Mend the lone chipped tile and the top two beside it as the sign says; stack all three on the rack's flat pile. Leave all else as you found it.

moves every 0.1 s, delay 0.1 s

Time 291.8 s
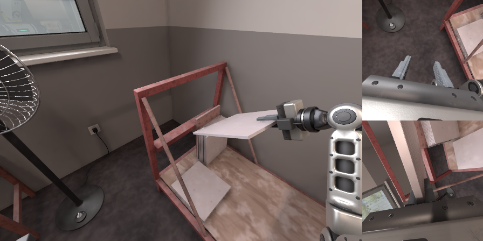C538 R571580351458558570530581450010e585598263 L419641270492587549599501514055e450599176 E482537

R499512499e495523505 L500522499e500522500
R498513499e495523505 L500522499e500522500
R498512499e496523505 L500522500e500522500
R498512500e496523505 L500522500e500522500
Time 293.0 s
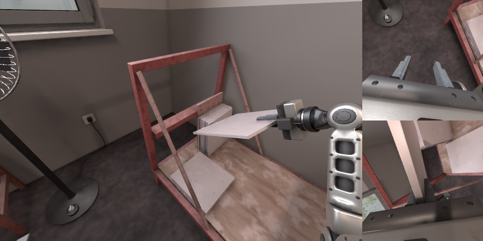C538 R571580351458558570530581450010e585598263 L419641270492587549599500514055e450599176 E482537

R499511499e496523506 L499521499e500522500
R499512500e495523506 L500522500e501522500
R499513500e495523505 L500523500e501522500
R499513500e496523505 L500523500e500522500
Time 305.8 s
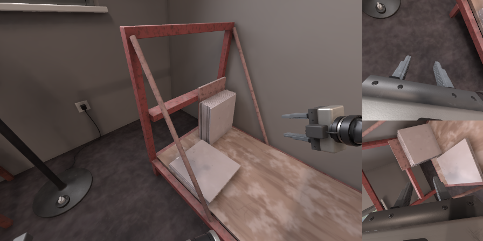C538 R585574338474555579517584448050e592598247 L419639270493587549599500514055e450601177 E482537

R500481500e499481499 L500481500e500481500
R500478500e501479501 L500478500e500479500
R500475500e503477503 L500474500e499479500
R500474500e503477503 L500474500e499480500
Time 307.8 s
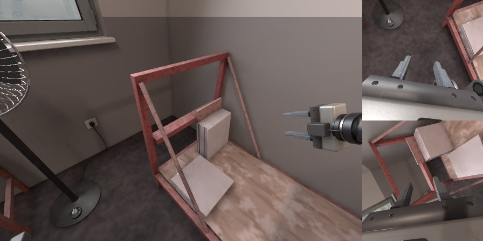C538 R585572338474555579517584448050e593598248 L419637270493587549599500514055e450601177 E482537

R500480500e500480499 L500480500e500479500
R500480500e500480500 L500481500e500479500
R500479500e500480500 L500480500e500480500
R500479500e500480500 L500479500e500480500
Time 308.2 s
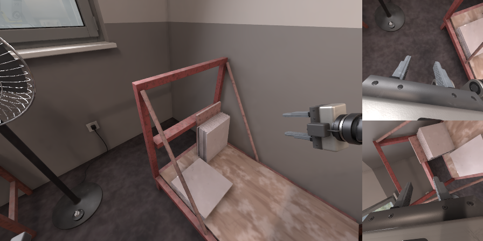C538 R585572338474555579517584448050e593598248 L419638270493587549599500514055e450601177 E482537

R500479500e500479500 L500479500e500480500
R500480500e500480500 L500480500e500479500
R500480500e500480500 L500480500e500480500
R500481500e499480499 L500481500e500480500
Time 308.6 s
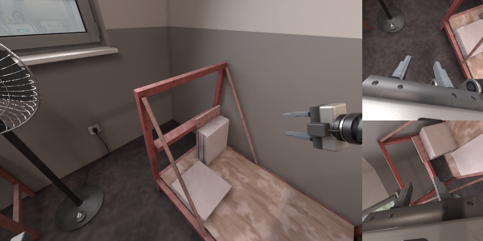C538 R585572338474555579517584448050e593598248 L419638270493587549599500514055e450601177 E482537

R500480500e500480500 L500480500e500479500
R500480500e500480500 L500479500e500479500
R500480500e500480500 L500479500e500480500
R500480500e500480500 L500481500e500480500
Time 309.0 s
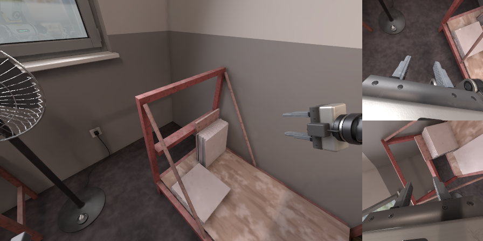C538 R585572338474555579517584448050e593598248 L419638270493587549599500514055e450601177 E482537

R500482500e498481498 L500483500e500480500
R500486500e496482496 L500486500e501479500
R500490500e497487497 L500490500e501485500
R500494500e499493499 L500494500e500492500
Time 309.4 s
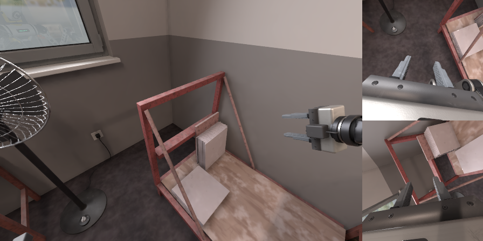C538 R585574338474555579517584448050e592599248 L419639270493587549599500514055e450601177 E482537

hold
hold
L500499500
B498500500
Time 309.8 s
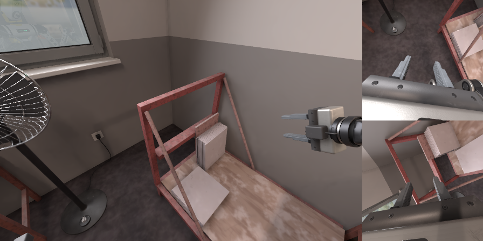C538 R585574338474555579517584448050e591598247 L419640270493587549599500514055e450600176 E482537

B495500500
B492500500
B488500499
B484500499
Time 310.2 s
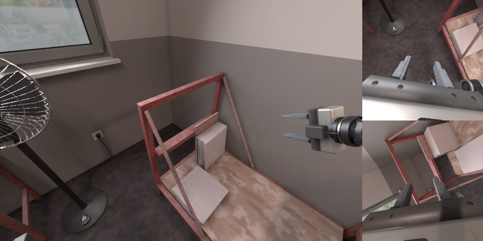C538 R585574338474555579517584448050e591598248 L419639270493587549599500514055e450600177 E482537

B479500499
B476500499
B472500499
B468500499
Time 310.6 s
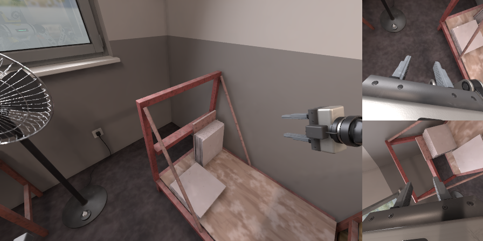C538 R585574338474555579517584448050e591598249 L419639270493587549599500514055e450600178 E482537

B464500498
B461500498
B458500498
B454500498
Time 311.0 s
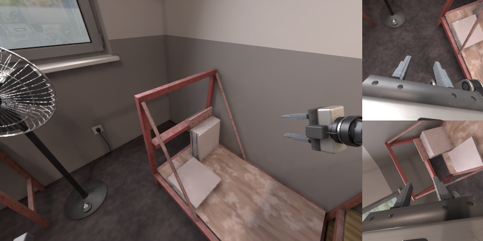C538 R585574338474555579517584448050e591598249 L419639270493587549599500514055e449600179 E482537

B451500498
B448500498
B445500498
B442500498
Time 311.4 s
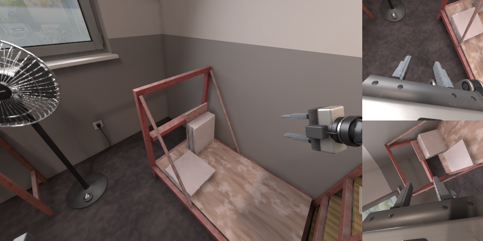C538 R585574338474555579517584448050e591598250 L419639270493587549599500514055e449600179 E482537

B439500497
B437501497
B435501497
B433500497
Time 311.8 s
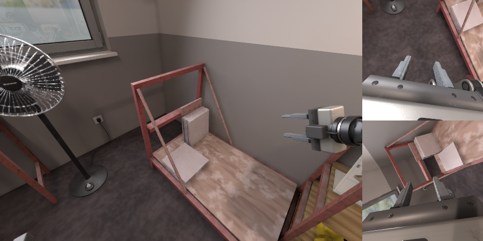C538 R585574338474555579517584448050e590598251 L419639270493587549599500514055e449600180 E482537

B431500497
B429500497
B428500497
B426500497
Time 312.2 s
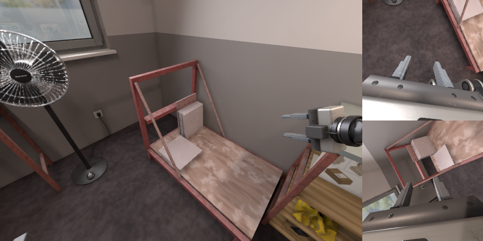C538 R585574338474555579517584448050e590598251 L419639270493587549599500514055e449600180 E482537

B425500497
B425500497
B424500497
B424500497
